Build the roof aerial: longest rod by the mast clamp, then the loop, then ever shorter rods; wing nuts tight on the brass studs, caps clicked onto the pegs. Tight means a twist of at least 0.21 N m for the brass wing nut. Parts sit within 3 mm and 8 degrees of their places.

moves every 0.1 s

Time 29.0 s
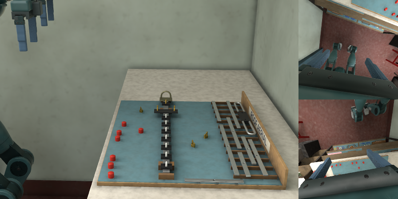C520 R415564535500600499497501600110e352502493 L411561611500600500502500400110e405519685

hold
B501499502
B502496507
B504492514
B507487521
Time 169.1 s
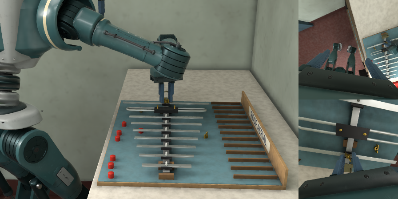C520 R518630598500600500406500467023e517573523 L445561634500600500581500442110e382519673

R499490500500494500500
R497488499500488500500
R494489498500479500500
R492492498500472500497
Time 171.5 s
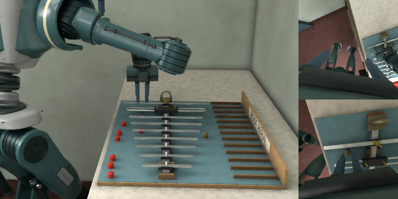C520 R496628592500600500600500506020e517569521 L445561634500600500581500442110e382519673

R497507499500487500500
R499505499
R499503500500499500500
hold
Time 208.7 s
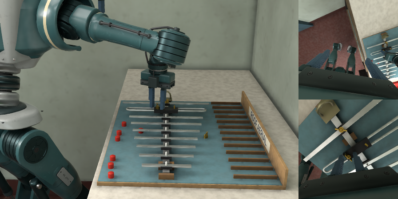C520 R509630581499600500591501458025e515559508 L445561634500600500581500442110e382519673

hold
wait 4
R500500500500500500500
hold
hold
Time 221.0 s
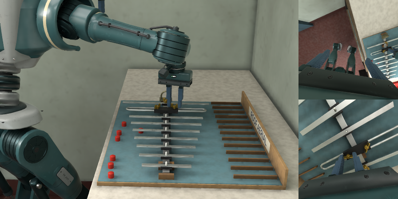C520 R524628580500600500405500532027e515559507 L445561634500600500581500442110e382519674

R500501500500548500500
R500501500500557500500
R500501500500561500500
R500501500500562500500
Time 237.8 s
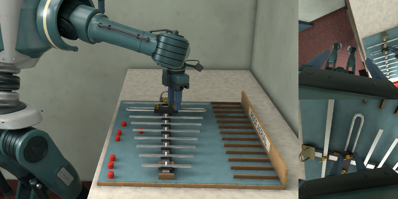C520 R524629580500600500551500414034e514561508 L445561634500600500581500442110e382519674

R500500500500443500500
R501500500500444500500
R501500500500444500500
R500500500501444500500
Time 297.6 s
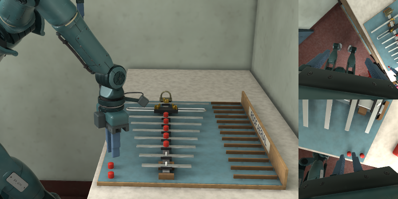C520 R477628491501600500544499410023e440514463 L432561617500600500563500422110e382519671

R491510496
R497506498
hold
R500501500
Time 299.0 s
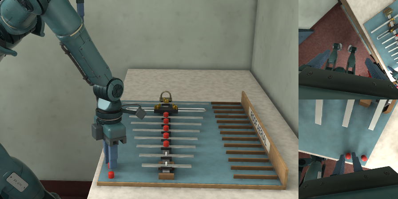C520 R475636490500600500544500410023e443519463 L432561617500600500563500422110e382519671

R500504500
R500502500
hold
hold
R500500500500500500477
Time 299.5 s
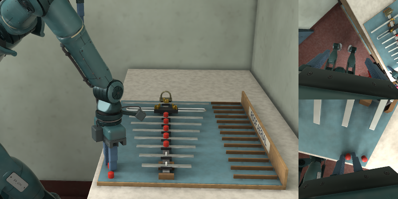C520 R475637490500600500544499410023e444519463 L432561617500600500563500422110e382519671

hold
hold
hold
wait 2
R500497500
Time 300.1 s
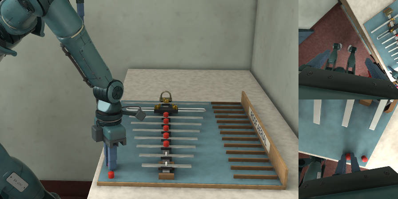C520 R475637490500600500544499410015e444519463 L432561617500600500563500422110e382519671

R501493501
R505487501
R511481502
R521476503
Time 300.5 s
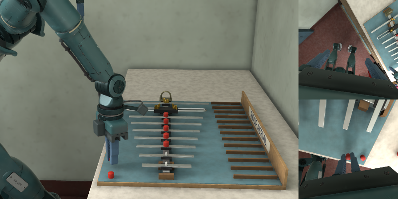C520 R477632490500600500544499410015e442517463 L432561617500600500563500422110e382519671

R531474504
R540479506500501500500
R546485507
R549494508500501500500
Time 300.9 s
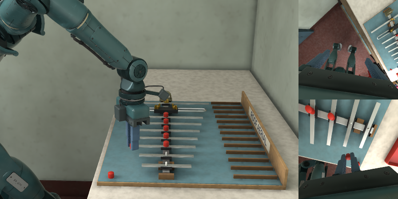C520 R493623493500600500543500410014e444520463 L432561617500600500563500422110e382519671

R548499508
R540504507500501500500
R531504505
R520504503
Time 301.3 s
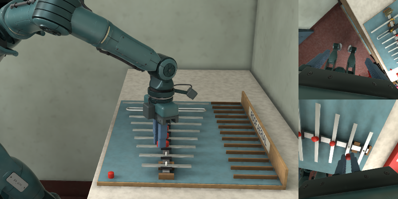C520 R510623495499600500542501409014e452531465 L432561617500600500563500422110e382519671

R511503501
R505502500
hold
hold
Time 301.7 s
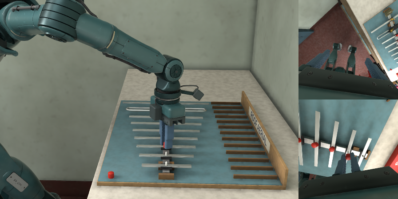C520 R513624496500600500542500409014e454534465 L432561617500600500563500422110e382519671

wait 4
R500502500
R500504500
R500508501
R500510501
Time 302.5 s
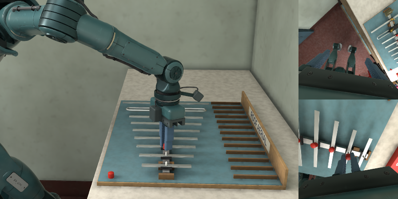C520 R513625496500600500542500409014e455535466 L432561617500600500563500422110e382519671

R500511500
R500510499
R500509500
R499509500
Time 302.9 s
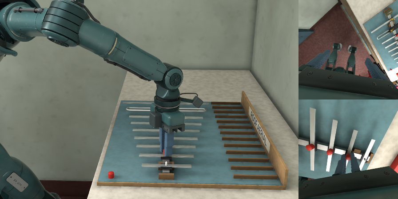C520 R513630496500600500542500409014e456537466 L432561617500600500563500422110e382519671

R499507500
R499508500
R499508501
R499507500
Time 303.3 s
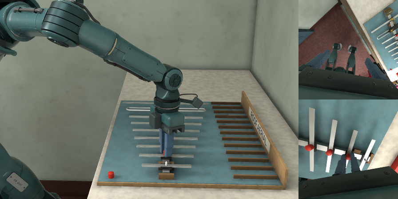C520 R513630496501600500542500409014e456537466 L431561617500600500563500422110e382519671

R499503500
R499499500
R499498500
hold
hold
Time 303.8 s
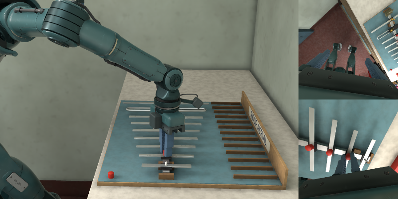C520 R513630496500600500542500409014e456537466 L432561617500600500563500423110e382519671

hold
R500500500
hold
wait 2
R499500500500500500510
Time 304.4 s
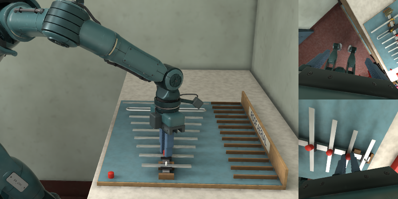C520 R513630496500600500542500409014e456537466 L432561617500600500563500422110e382519671

R499500500500500500508
R500499500
hold
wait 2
R500497500
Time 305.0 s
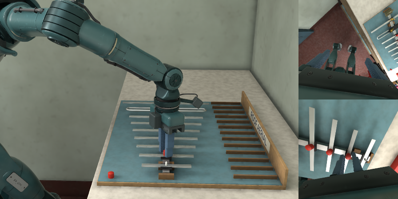C520 R513630496500600500542500409022e456537466 L432561617500600500563500422110e382519671

R499493500
R496489499
R492488496
R482488491
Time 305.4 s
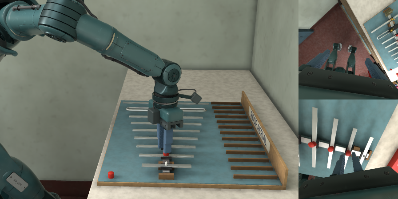C520 R511626495500600500542500409022e454533465 L432561617500600500563500422110e382519671

R473490486
R463493481500499500500
R456497479
R454501478
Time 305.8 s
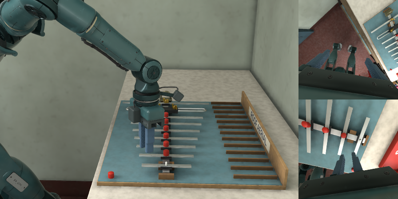C520 R497623488501600500543499410022e445520464 L432561617500600500563500422110e382519671

R455505478500499501500e476479497
R461509480
R467512484
R476513488
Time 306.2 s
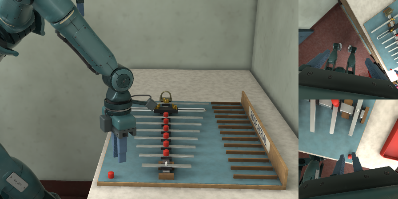C520 R480626480500600500544500410022e437513463 L432561617500600500563500422110e382519671

R483513492
R492509496
R497506499
hold
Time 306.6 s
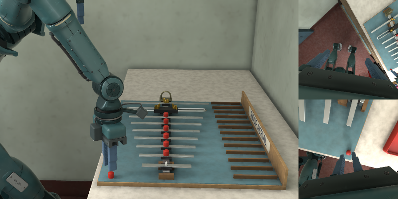C520 R476630478500600500544500410022e438513463 L432561617500600500563500422110e382519671

R500501500
hold
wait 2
R500502500
R500504500
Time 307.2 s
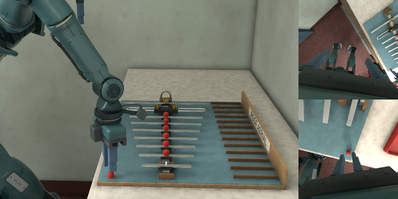C520 R476631478500600499544500410022e438513463 L432561617500600500563500422110e382519671

R501507499
R501510499
R501511499
R500510500
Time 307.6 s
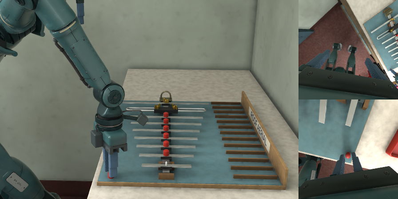C520 R476634478500600500544500410022e440516463 L432561617500600500563500422110e382519671

R500507500
R500504500
hold
hold
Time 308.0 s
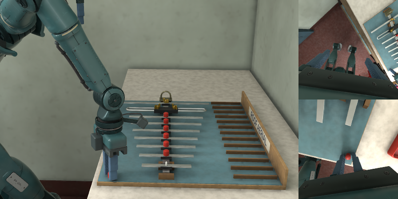C520 R476636478500600499544500410022e442517463 L432561617500600500563500422110e382519671

R500500500500500500477
hold
hold
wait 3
R500498500
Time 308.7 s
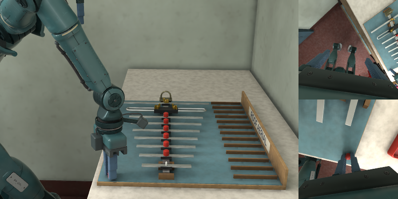C520 R476636478500600499544500410015e442517463 L432561617500600500563500422110e382519671

R501494500
R505487501
R510481501
R519476502
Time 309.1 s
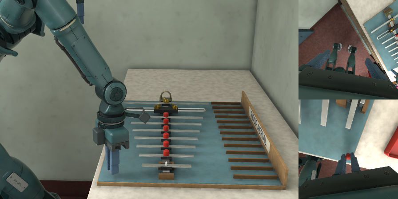C520 R478632478500600499544500410015e440515463 L432561617500600500563500422110e382519671

R529475503
R539478504
R544485506500501500500
R547493506
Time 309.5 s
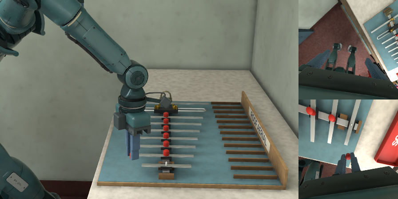C520 R490623479500600500544500410015e441517463 L432561617500600500563500422110e382519671

R546499506
R539503505500501499500
R530505504
R519504502
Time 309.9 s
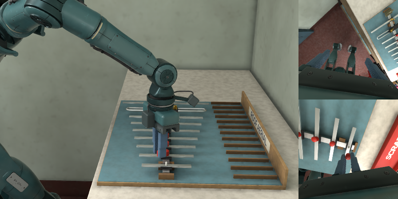C520 R509623482500600500542500409015e449527464 L432561617500600500563500422110e382519671

R511502501500500500500
R505501500
hold
hold
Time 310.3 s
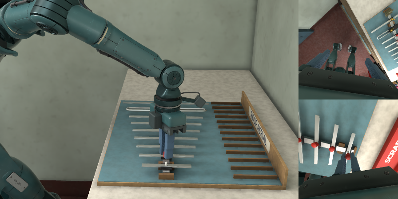C520 R512624482500600500542500409015e451530464 L432561617500600500563500422110e382519671

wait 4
R500502500
R500504500
R499508500
R499510500
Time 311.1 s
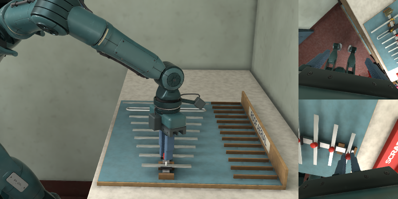C520 R512625482500600500542500409015e452530464 L432561617500600500563500422110e382519671

R500511501
R500510500
R500510500
R500509500
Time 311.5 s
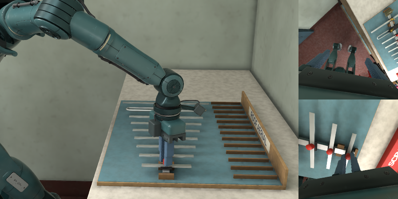C520 R512629482500600500542500409015e453532465 L432561617500600500563500422110e382519671

R500507500
R499508500
hold
hold
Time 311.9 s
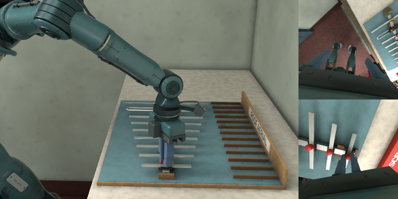C520 R512630482501600500542500409015e453533465 L431561617500600500563500422110e382519671

R499503500
R499499500
hold
R499498500
hold
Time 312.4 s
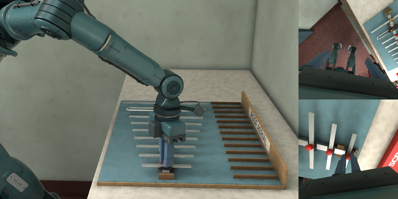C520 R512630482500600500542500409015e453532465 L432561617500600500563500422110e382519671

hold
R500500500500500500500
hold
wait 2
R500500500500500500510
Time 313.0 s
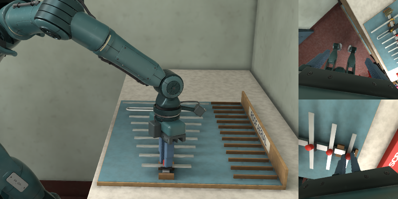C520 R512630482500600500542500409015e453532465 L432561617500600500563500422110e382519671

R500500500500500500508
hold
hold
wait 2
R500494500
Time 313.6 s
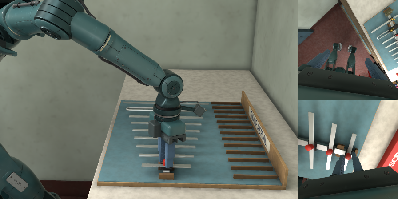C520 R512630482500600500542500409023e453532465 L432561617500600500563500422110e382519671

R499486500500500500540
R500475500500500500540
R500467500500500500540
R501461500500500500536
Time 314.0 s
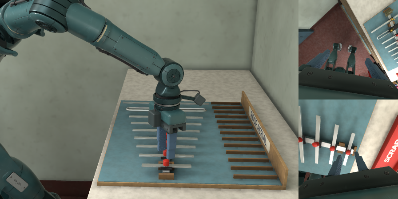C520 R512620482500600500542500409043e450528464 L432561617500600500563500422110e382519671

R500460500
R500460500
R500463500
R501472499
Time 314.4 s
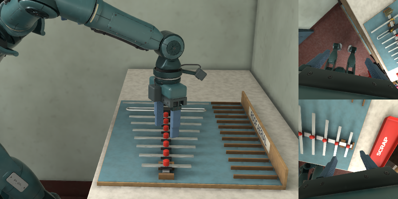C520 R512604482500600500542500409070e445521464 L432561617500600500563500422110e382519671

R500483500
R500492500
hold
hold
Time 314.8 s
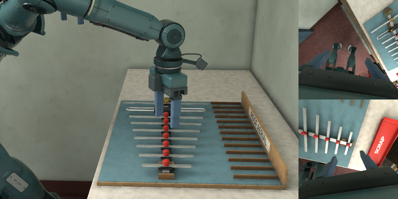C520 R512599482500600500542500409070e444519464 L432561617500600500563500422110e382519671

hold
hold
hold
hold
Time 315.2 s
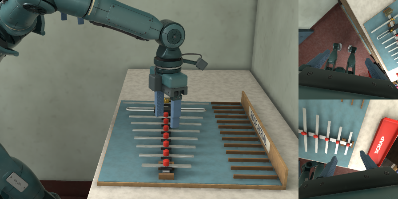C520 R512599482500600500542500409070e444519464 L432561617500600500563500422110e382519671

hold
hold
hold
hold
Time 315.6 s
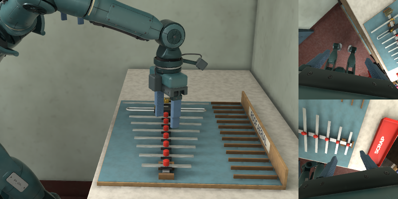C520 R512599482500600500542500409070e444519464 L432561617500600500563500422110e382519671

done
